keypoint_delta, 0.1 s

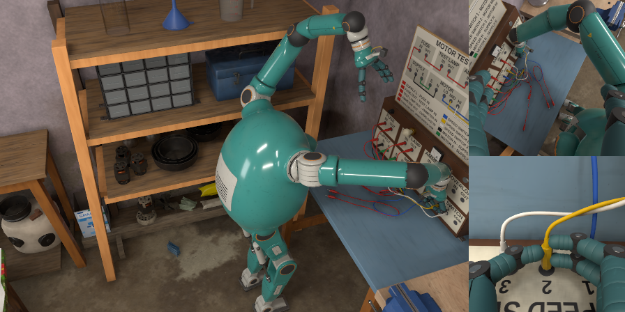R 837 1297 1147, 19 98 7, -37 1 93, 4, tips 0 -11 129, 12 10 131, -12 10 131. L 483 738 1198, 42 85 -32, -73 11 -67, 126, tips 0 75 145, 12 -74 147, -12 -74 147. Base. Camera 1350, 0 66 75, 100 0 0

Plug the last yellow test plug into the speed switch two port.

R507500501498500504502500496t500515490i500487493m500486492 L501500500 B500500500
